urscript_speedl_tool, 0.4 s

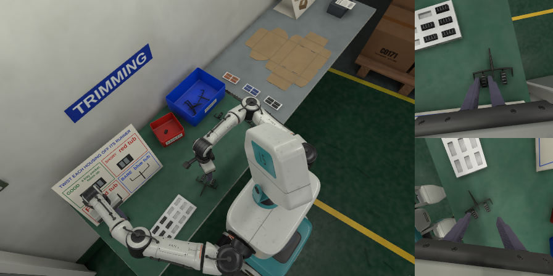R -61 1239 483, 0 100 0, -45 0 89, 72. L -460 1323 279, 18 97 -17, -69 0 -73, 23. Base. Camera 2141, -4 88 47, 100 4 0

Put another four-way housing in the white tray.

speedl(in_tool([0.000, 0.000, 0.000, 0.00, 0.00, 0.00]), a=5) # right
rq_move(112) # right
speedl(in_tool([0.001, 0.000, -0.002, 0.00, 0.00, 0.00]), a=5) # left
rq_move(255) # left
set_base([0.000, 0.000, 0.000])
